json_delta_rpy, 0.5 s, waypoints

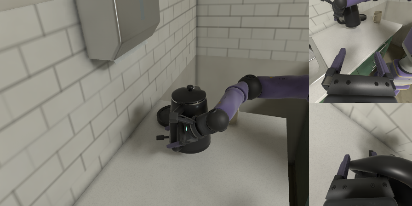R 540 -306 153, 59 -60 -54, -27 -78 56, 50. L 322 115 203, 6 -97 -22, -97 -1 -23, 68. Camera 780 282 649, -28 -82 -50, -93 36 -8

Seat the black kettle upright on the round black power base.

{"right": {"position": {"x": -34.2, "y": -112.8, "z": 0.4}, "rotation": {"roll": -1.6, "pitch": 2.2, "yaw": 2.7}, "grip": 0.65}, "left": {"position": {"x": 0.0, "y": -0.4, "z": 0.8}, "rotation": {"roll": 0.0, "pitch": -0.2, "yaw": 0.0}}}
